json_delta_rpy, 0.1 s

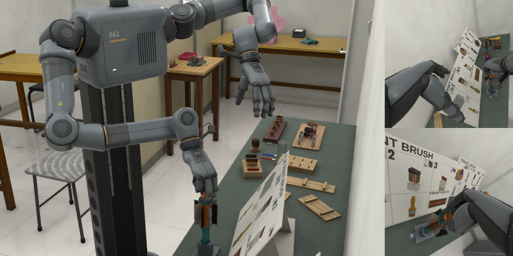R 508 -6 222, 0 2 -100, 98 -22 0, 19, tips 16 29 124, 25 65 125, 6 65 125, -13 42 57. L 472 192 434, -3 -16 -99, -98 18 0, 96, tips 17 13 122, 29 -106 123, 6 -107 125, -18 -107 121. Base. Camera 1329 -672 885, -73 55 -39, 61 80 -1

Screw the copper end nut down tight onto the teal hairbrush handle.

{"right": {"position": {"x": 0.3, "y": 0.0, "z": -0.3}, "rotation": {"roll": 0.1, "pitch": 0.0, "yaw": -9.0}, "grip": 0.05}}
